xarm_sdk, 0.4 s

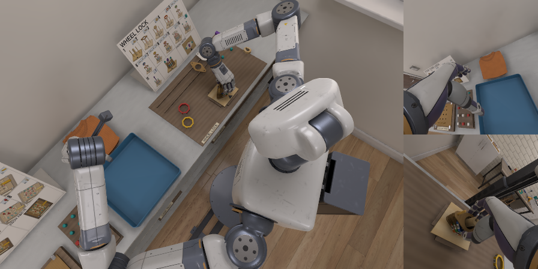R 312 -409 920, 3 9 -100, -96 27 -1, 49, tips 15 14 124, 21 78 126, 4 78 125, -13 72 122, -28 75 109. L 586 144 1209, 0 0 -100, -100 0 0, 96, tips 15 12 123, 21 -106 124, 4 -106 125, -13 -107 122, -28 -104 102. Base. Camera 176 182 1880, 15 -30 -94, -94 -35 -3
right.set_servo_cartesian([312.0, -409.0, 920.1, -179.7, 5.3, -105.8])
right.set_gripper_position(432)
right.move_thumb(14.8, 14.3, 124.4)
right.move_index(20.5, 77.8, 125.6)
right.move_middle(3.9, 78.4, 125.2)
right.move_ring(-12.7, 72.2, 121.6)
right.move_little(-27.8, 74.5, 109.2)
left.set_servo_cartesian([586.4, 144.4, 1208.5, 179.9, 0.0, -89.9])
left.set_gripper_position(850)
left.move_thumb(15.1, 12.0, 123.1)
left.move_index(21.1, -105.7, 124.2)
left.move_middle(4.0, -106.2, 125.3)
left.move_ring(-12.5, -106.9, 121.6)
left.move_little(-28.1, -104.4, 102.2)
base.move(0.0, 0.0, 0.0)

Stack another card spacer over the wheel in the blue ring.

right.set_servo_cartesian([311.1, -409.2, 916.3, -179.6, 5.3, -105.8])
right.set_gripper_position(298)
right.move_thumb(15.6, 22.0, 123.4)
right.move_index(20.8, 73.5, 124.4)
right.move_middle(3.9, 75.9, 124.5)
right.move_ring(-12.7, 72.1, 121.6)
right.move_little(-27.8, 74.4, 109.2)
left.set_servo_cartesian([586.2, 144.6, 1205.3, 180.0, 0.0, -89.9])
